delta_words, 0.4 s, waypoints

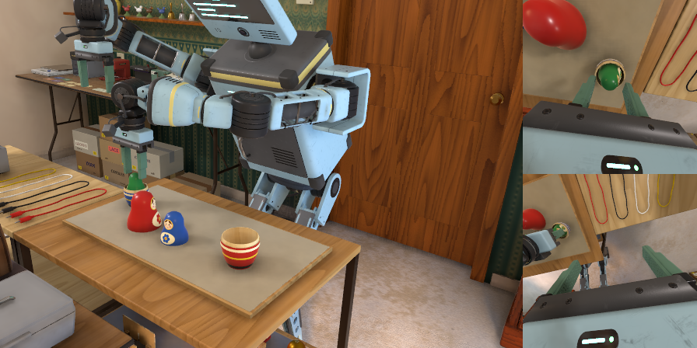R -455 244 1308, 0 100 0, -80 0 61, 110. L -322 441 1154, 0 100 0, -79 0 61, 50. Base. Camera 551, 1 35 94, 100 -3 0

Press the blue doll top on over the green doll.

R right 0 L right 32 up 30 near 43 tipaway 0 open 11 B500500500
